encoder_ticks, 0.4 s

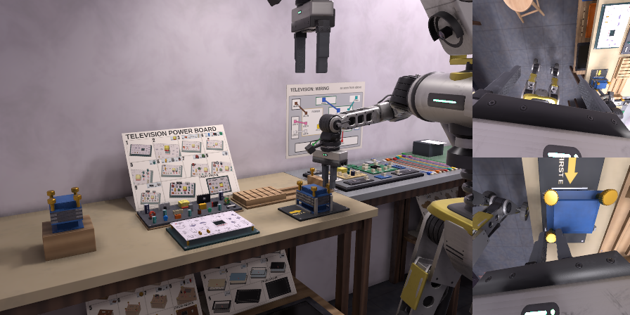R joints 112 122 -128 134 -112 85 167, 198 -420 101, 0 0 -100, 49 -87 0, 18. L joints 143 0 -122 58 -32 98 -133, 441 9 492, 0 0 -100, 0 -100 0, 110. Torso joints 458. Base. Camera 746 800 489, -18 -96 -22, -98 19 -2
3324,3442,589,3570,777,3011,3946,18,3671,2053,661,2713,1688,3169,531,110,458,0,0,2048

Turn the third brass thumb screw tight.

3323,3442,592,3570,779,3012,3945,33,3671,2053,661,2713,1688,3168,531,110,458,0,0,2048
